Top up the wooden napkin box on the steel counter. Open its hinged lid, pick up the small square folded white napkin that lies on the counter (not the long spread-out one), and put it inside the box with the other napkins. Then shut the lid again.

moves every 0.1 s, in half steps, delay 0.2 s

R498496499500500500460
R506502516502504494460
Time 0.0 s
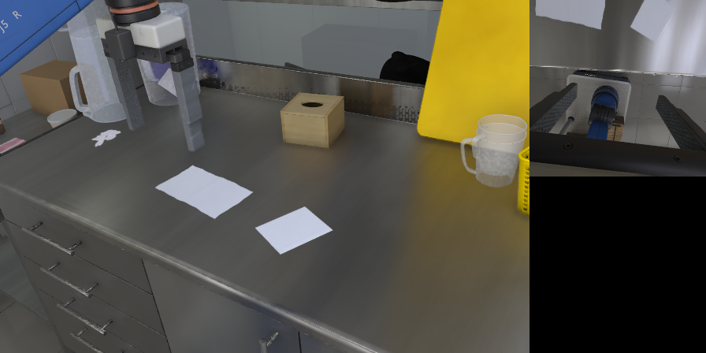C532 R455588413500600499576500435128

R519510543502512484460
R534520572504520472500
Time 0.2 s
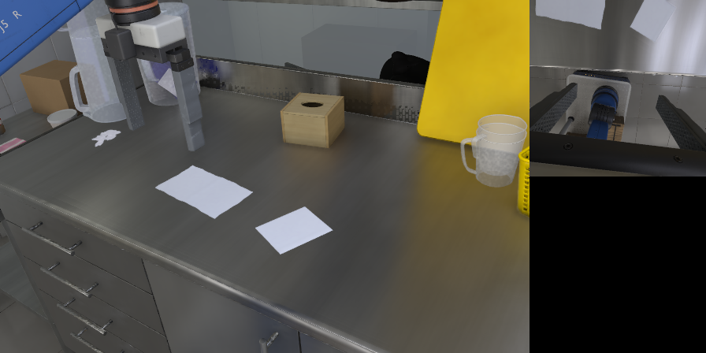C532 R456588414501600500575499434128

R544526594506528464460
R552528604510530459464
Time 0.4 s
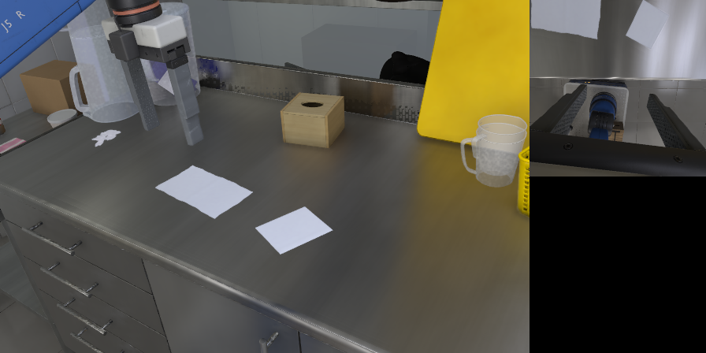C532 R459591421511599500570492429088

R554530609510532457500
R554528609510532457500
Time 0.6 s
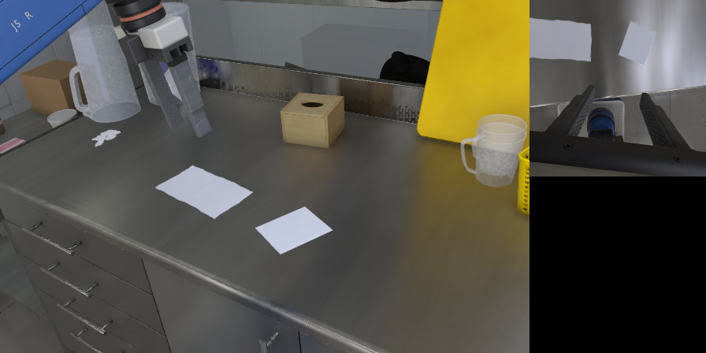C532 R465594432525597500560485421052

R554528609510532457500
R554526609508532457500
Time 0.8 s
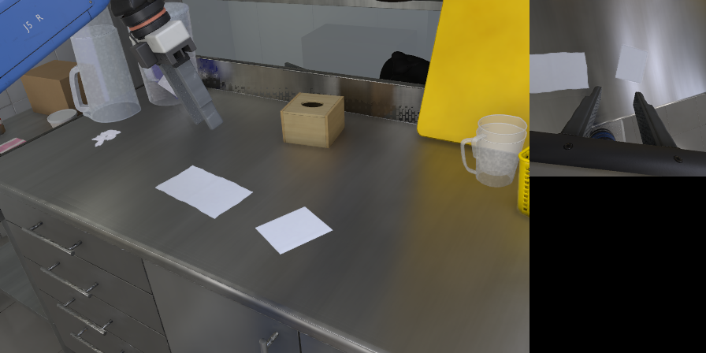C532 R471597444540592499547479414052

R554526609508532457500
R552526608508532457500
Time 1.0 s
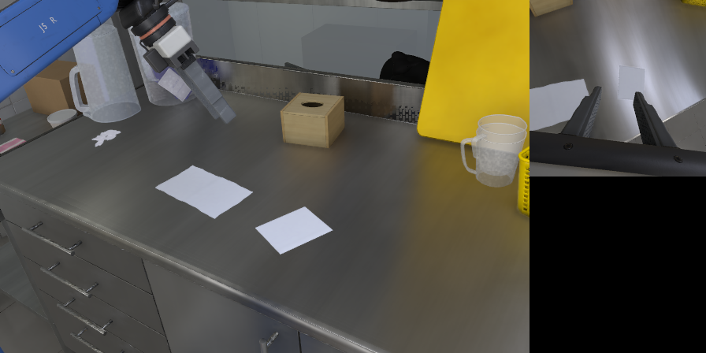C532 R477600456553584496532475409052

R552524604509532455500
R552524604509532455500
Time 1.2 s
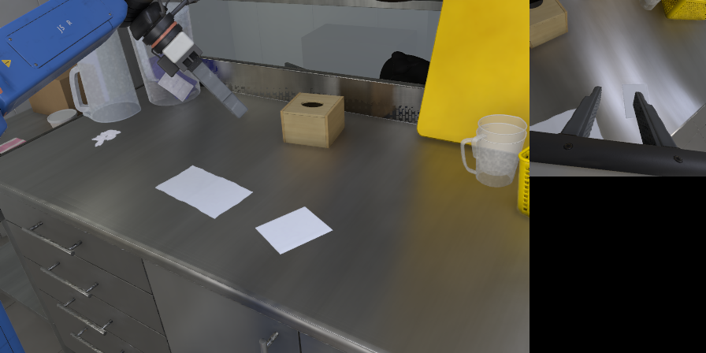C532 R482604467565575491517474405052

R550524603508530457500
R550524603508530457500
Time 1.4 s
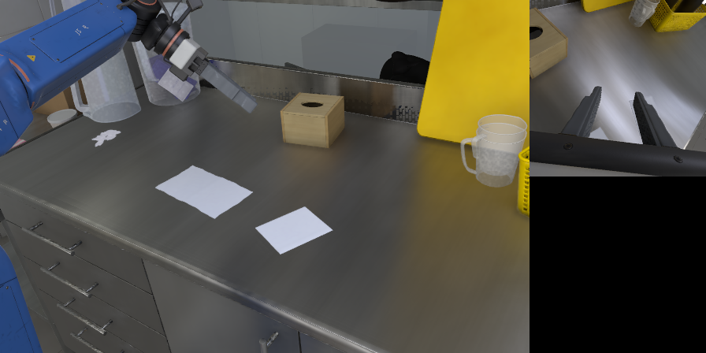C532 R488606479575564485501475403052

R550524603508532457500
R546524600506532456500
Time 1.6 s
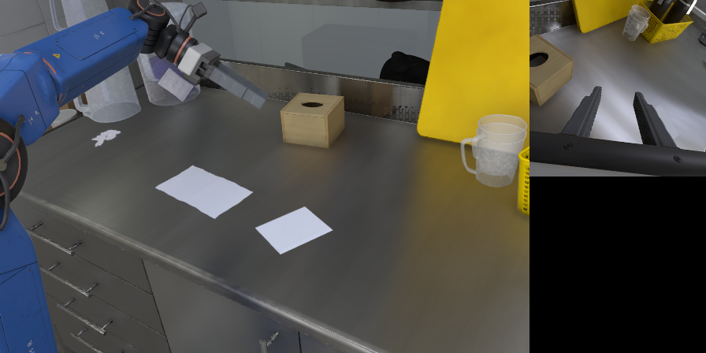C532 R492609487580556480491478403052

R546522596506532458500
R539518584507526462500
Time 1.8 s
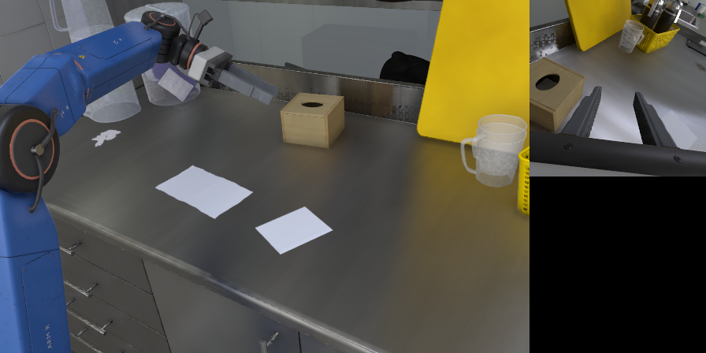C532 R498612501586541469473485405052

R531514567504522470500
R518504538502514480500
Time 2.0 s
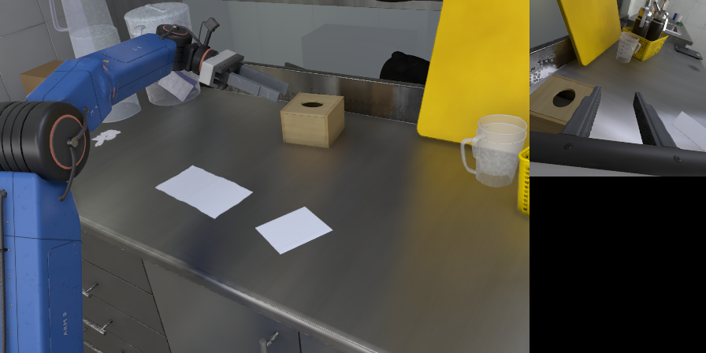C532 R502615511587530461461492408052

R508502515
R501494498501500496500
